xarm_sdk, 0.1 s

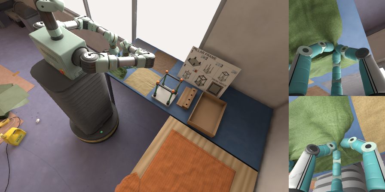R 419 -166 855, 0 0 -100, -86 -50 0, 5, tips 0 -3 144, 14 8 144, -10 6 144. L 420 -24 856, 0 0 -100, 0 100 0, 6, tips 0 6 145, 14 -8 144, -9 -7 144. Base. Camera -296 -799 1875, 46 26 -85, 59 -81 7
right.set_servo_cartesian([419.1, -166.0, 855.1, -179.8, -0.1, -59.7])
right.set_gripper_position(29)
right.move_thumb(0.0, -2.8, 143.8)
right.move_index(14.1, 8.4, 143.8)
right.move_middle(-10.4, 6.0, 143.6)
left.set_servo_cartesian([420.3, -24.0, 855.6, -179.9, 0.2, -179.9])
left.set_gripper_position(37)
left.move_thumb(0.0, 6.1, 145.0)
left.move_index(13.8, -7.9, 143.6)
left.move_middle(-9.3, -6.5, 144.1)
base.move(0.0, 0.0, 0.0)

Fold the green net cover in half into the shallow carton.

right.set_servo_cartesian([421.5, -166.2, 876.9, -178.3, -1.1, -59.7])
right.set_gripper_position(0)
right.move_thumb(0.0, -0.9, 142.8)
right.move_index(12.0, 7.0, 142.8)
right.move_middle(-8.3, 4.4, 142.5)
left.set_servo_cartesian([422.2, -23.3, 877.1, -179.9, 2.1, -179.9])
left.set_gripper_position(0)
left.move_thumb(0.0, 2.3, 143.1)
left.move_index(13.0, -7.5, 143.3)
left.move_middle(-5.7, -3.2, 142.1)
base.move(0.0, -0.1, 0.0)
